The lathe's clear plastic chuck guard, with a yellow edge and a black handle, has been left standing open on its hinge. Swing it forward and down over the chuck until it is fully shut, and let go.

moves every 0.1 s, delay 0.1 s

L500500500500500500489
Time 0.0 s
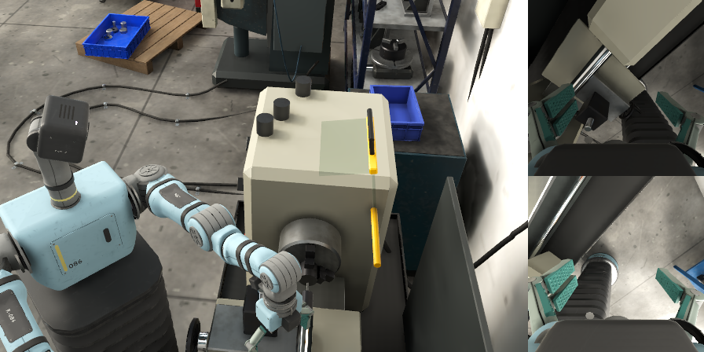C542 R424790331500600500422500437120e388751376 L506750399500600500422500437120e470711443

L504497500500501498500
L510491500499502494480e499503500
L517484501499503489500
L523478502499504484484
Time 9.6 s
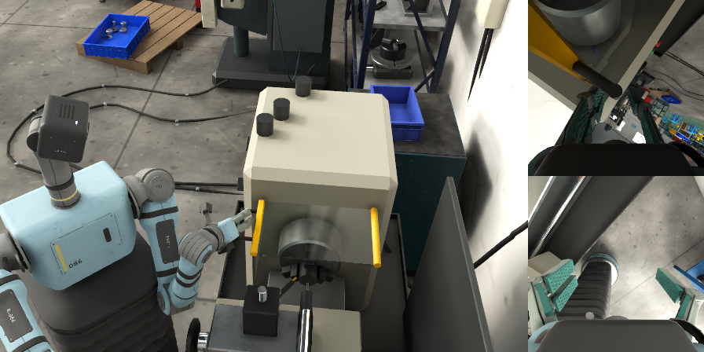C542 R424790331500600500422500437120e388751376 L481754489539545580418556508040e441786450

L482455499499495504520
L483449500500496504500
L486449501500496503532
L492456502
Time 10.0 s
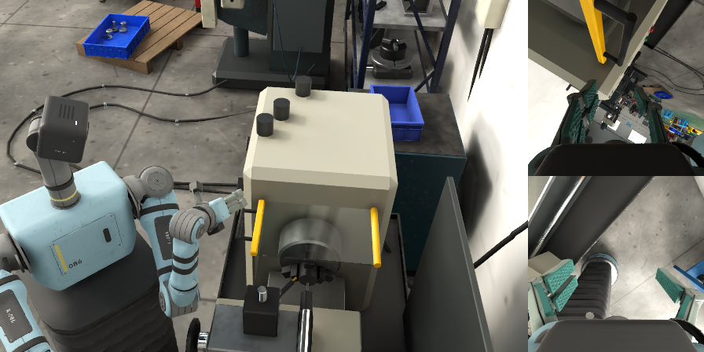C542 R424790331500600500422500437120e388751376 L474735488532550581414551502063e446769438

L497468503501497500500
L500483502
L500494501
hold
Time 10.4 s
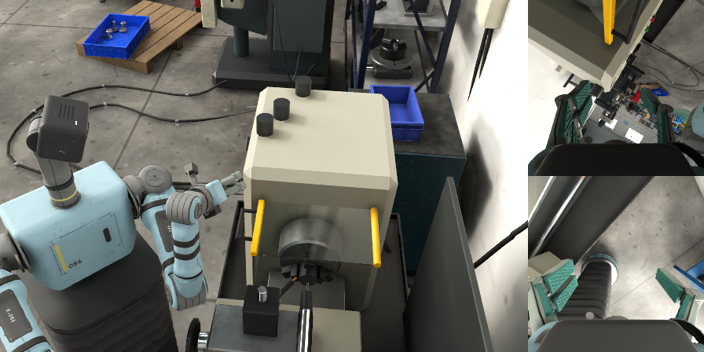C542 R424790331500600500422500437120e388751376 L473725489529550581414551499080e453755433

hold
L500500500
hold
hold
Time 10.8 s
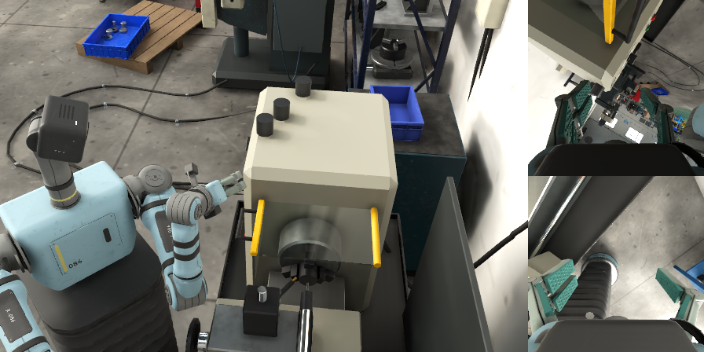C542 R424790331500600500422500437120e388751376 L473725489529550582414551500080e452755433

hold
hold
hold
hold
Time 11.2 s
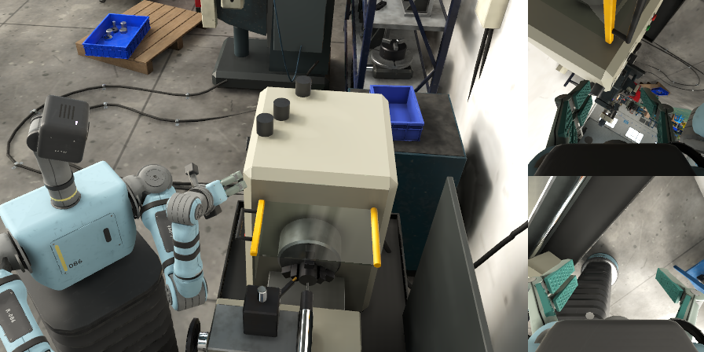C542 R424790331500600500422500437120e388751376 L473725489529550582414551500080e452755433

hold
hold
hold
hold
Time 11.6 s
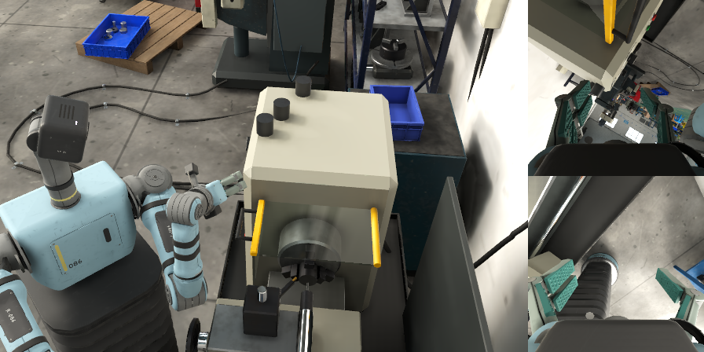C542 R424790331500600500422500437120e388751376 L473725489529550582414551500080e452755433

done
